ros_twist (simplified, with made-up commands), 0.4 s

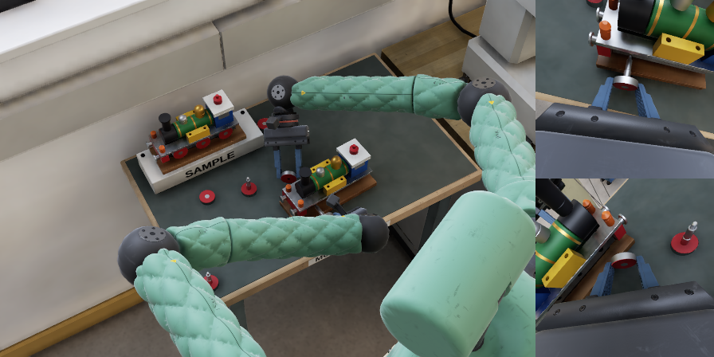R 745 -304 44, -59 49 -65, 73 67 -16, 40. L 573 -275 39, 70 -13 -71, -18 -98 0, 40. Base. Camera -73 438 1552, 45 -37 -81, -67 -74 -4

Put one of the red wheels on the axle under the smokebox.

right_twist: {linear: {x: -0.031, y: 0.003, z: -0.008}, angular: {x: 0.16, y: -0.07, z: 0.71}}
right_gripper: {position: 0.030}
left_twist: {linear: {x: 0.000, y: 0.000, z: 0.000}, angular: {x: 0.00, y: 0.00, z: 0.00}}
left_gripper: {position: 0.030}
cmd_vel: {linear: {x: 0.000, y: 0.000}, angular: {z: 0.000}}
